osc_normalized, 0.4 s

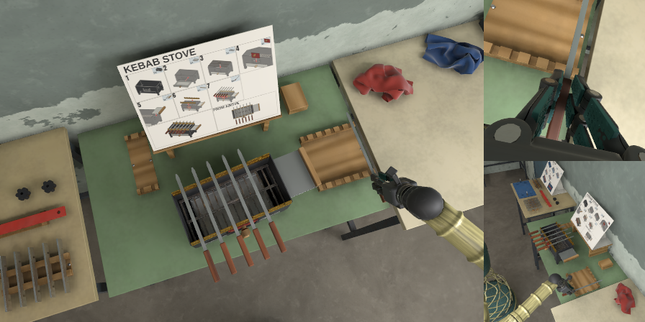R 601 -625 76, 48 -7 -87, -14 -99 0, 15. Base. Camera 540 -104 1221, 26 -13 -96, -43 -90 0

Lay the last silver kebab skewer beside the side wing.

[-0.013, 0.425, 0.397, 0.010, 0.004, 0.046, 1.00, 0.000, 0.000, 0.000]
